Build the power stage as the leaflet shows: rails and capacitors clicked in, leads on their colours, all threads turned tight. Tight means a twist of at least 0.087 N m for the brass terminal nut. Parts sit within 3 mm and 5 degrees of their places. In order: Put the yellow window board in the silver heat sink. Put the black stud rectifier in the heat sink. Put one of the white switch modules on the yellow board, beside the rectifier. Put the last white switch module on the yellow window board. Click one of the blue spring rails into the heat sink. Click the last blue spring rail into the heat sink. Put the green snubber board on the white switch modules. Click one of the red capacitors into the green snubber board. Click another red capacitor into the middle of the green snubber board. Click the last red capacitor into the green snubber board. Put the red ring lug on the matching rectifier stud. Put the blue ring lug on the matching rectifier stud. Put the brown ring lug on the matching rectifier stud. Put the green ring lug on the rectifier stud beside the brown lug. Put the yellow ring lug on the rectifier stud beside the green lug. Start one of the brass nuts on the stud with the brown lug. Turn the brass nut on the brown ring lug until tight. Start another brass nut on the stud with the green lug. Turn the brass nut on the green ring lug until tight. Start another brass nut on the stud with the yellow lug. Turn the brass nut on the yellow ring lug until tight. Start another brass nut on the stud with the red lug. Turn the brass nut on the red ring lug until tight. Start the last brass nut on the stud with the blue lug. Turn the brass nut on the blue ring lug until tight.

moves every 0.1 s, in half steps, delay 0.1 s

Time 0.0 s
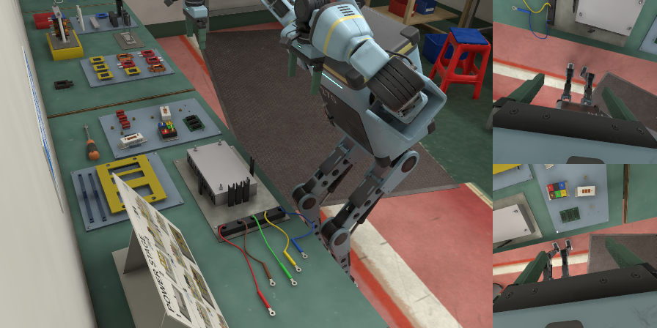C537 R461645613500600499457500590110e509601672 L545641529501600500457500590110e586607467

hold
R500494500 L500494500e482516496
R502478499e508472499 L503478501e456534495
R502460499499500503500e514452497 L503462501e444532499
R500446500e515444495 L501452502498500501500e450516508
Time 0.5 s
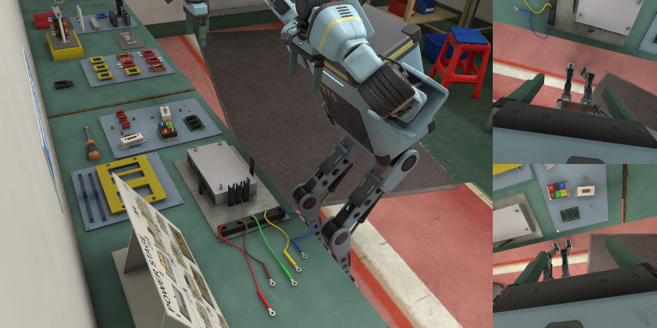C537 R462640612499600499457500590110e511596672 L545636529500600500457500590110e579612467

R501444502e512446491 L501448502e472490512
R501452502e510450492 L500452500500500500500e496470508
R501464502e506456494 L499462498e508464504
R499476498501500497500e502462495 L497474499e509468501
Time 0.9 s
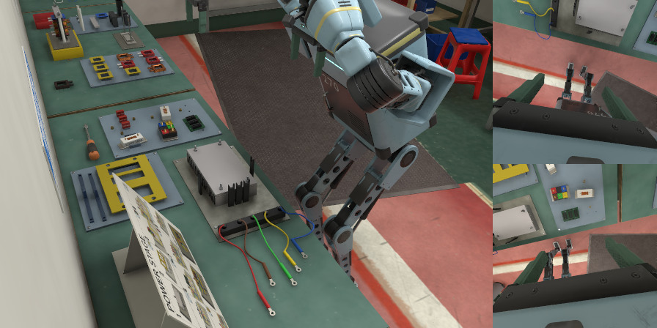C537 R462629613498600499457500590110e513585670 L545625529500600500457500590110e576607469

R497496497e496476495 L497494499501500497500e506484498
L497504499
R498506501
hold
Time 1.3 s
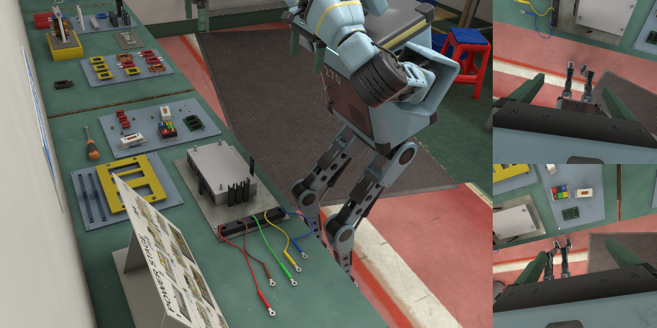C537 R461629612500600499457501590110e512582670 L545625528501600500457500590110e577606468

hold
B501500501
B508501508
B522503521
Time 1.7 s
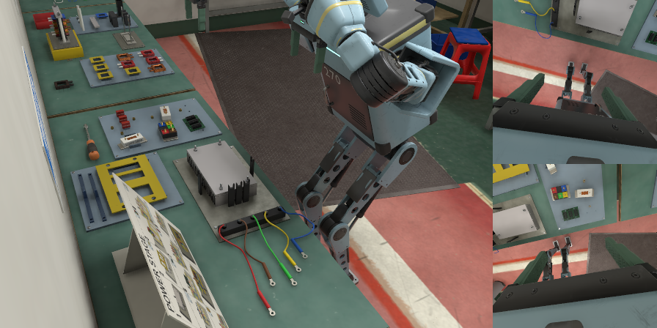C537 R461629611499600499456501590110e511582668 L545625528501600500457500590110e577605467

B537505535
B548507546
B555508552
B555508552
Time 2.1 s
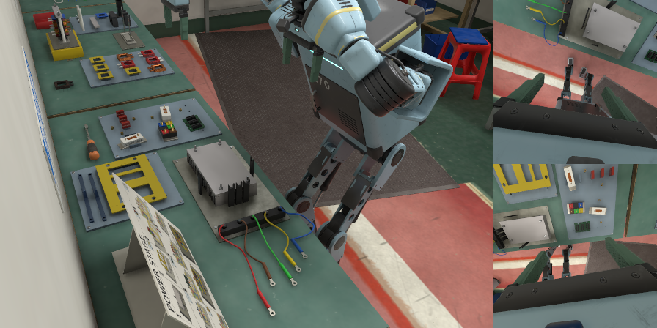C537 R442629579500600499445501583110e486582643 L537625508501600500445500584110e577605453

B550507547
B541506540
B528504527
B513502513
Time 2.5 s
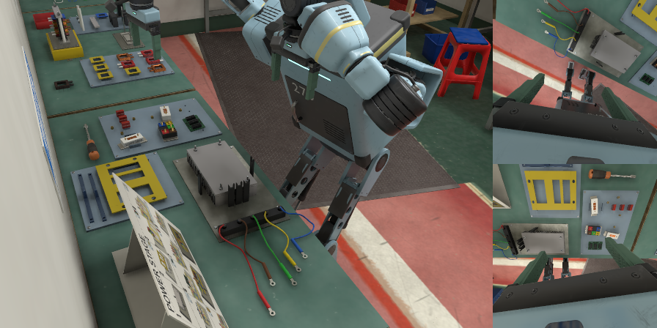C537 R430629548500600500435500576110e465582617 L532625488501600501435500576110e579605439

hold
hold
hold
hold
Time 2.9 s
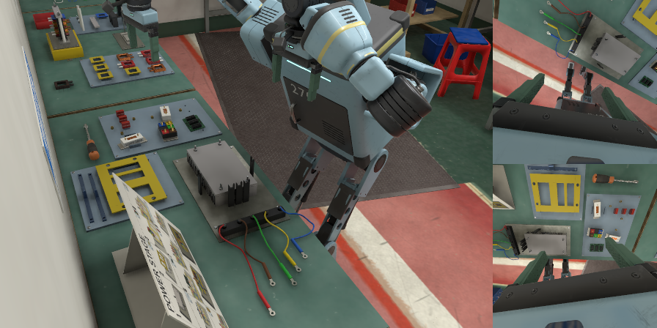C537 R431629548500600499435501576110e465582617 L534624489501600500435500576110e579605439

hold
hold
hold
hold
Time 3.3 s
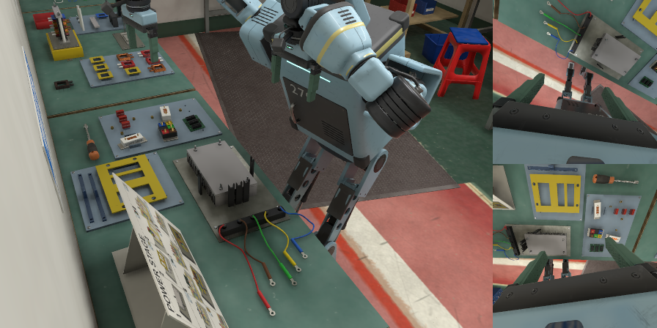C537 R430629548500600499435501576110e465582616 L533625489501600500435500576110e579605439

R498500501
R495498504
R493496511498502501500
R490492519494504502500
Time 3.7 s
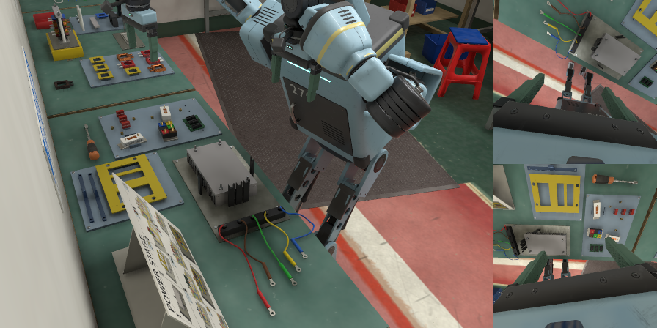C537 R429628549500600499435501576110e465582617 L533625488501600500435500576110e579605439

R485490524492504503500
R481488530492504503500e507500531
R479488535492506503500e511500536
R477486542491506503500e509506543
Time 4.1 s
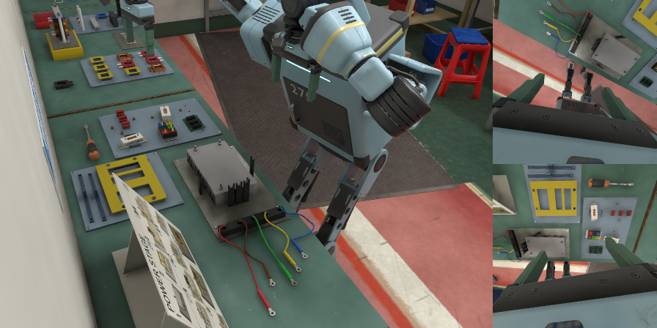C537 R426626555497600493438504578110e466582624 L533625488501600500435500576110e579605439

R475488547489506504500e508512550
R474488552486508503500e510516556
R474490556484508504500e512518557
R474494558482506504500e512524562
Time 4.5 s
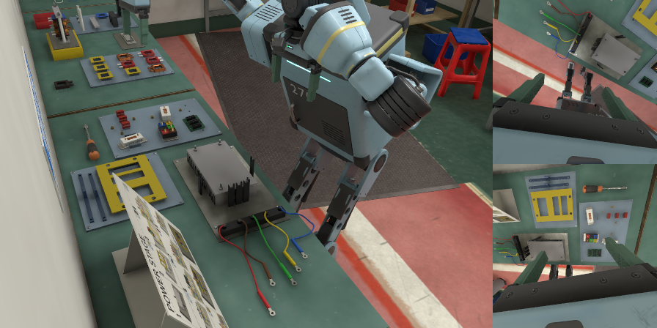C537 R420624567494598482442511581110e468586636 L533625488501600500435500576110e579605438

R475498560482506502500e510532562
R475502560481506500500e510538562
R478510557479506501500e511544560
R480514552477504502500e512552562
